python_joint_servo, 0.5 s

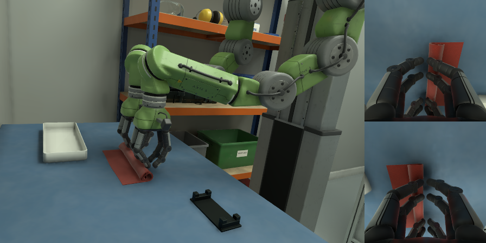R joints -14 -1 40 64 133 130 -32, 504 -89 34, 0 0 -100, -100 0 0, 4, tips 18 -9 146, 18 11 147, -18 10 146, -18 -9 146. L joints -21 3 38 61 134 129 -25, 504 36 33, 0 0 -100, 100 0 0, 5, tips 18 10 146, 18 -11 146, -18 -11 146, -18 9 146. Torso joints 819. Base. Camera 757 636 308, -48 -85 -24, -88 47 11
right.servo_j([-0.252, -0.018, 0.705, 1.118, 2.320, 2.271, -0.565])
right.gripper.move(0.004)
right.move_thumb(0.018, -0.009, 0.146)
right.move_index(0.018, 0.011, 0.147)
right.move_middle(-0.018, 0.010, 0.146)
right.move_ring(-0.018, -0.009, 0.146)
left.servo_j([-0.366, 0.059, 0.658, 1.073, 2.335, 2.245, -0.440])
left.gripper.move(0.005)
left.move_thumb(0.018, 0.010, 0.146)
left.move_index(0.018, -0.011, 0.146)
left.move_middle(-0.018, -0.011, 0.146)
left.move_ring(-0.018, 0.009, 0.146)
torso.move(0.819)
base.move(0.000, 0.000, 0.000)

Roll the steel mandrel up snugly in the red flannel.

right.servo_j([-0.226, 0.198, 0.594, 0.960, 2.375, 2.183, -0.536])
right.gripper.move(0.005)
right.move_thumb(0.018, -0.011, 0.148)
right.move_index(0.018, 0.010, 0.147)
right.move_middle(-0.018, 0.011, 0.147)
right.move_ring(-0.018, -0.012, 0.147)
left.servo_j([-0.331, 0.274, 0.541, 0.915, 2.395, 2.146, -0.414])
left.gripper.move(0.006)
left.move_thumb(0.018, 0.011, 0.147)
left.move_middle(-0.018, -0.011, 0.147)
left.move_ring(-0.018, 0.012, 0.147)
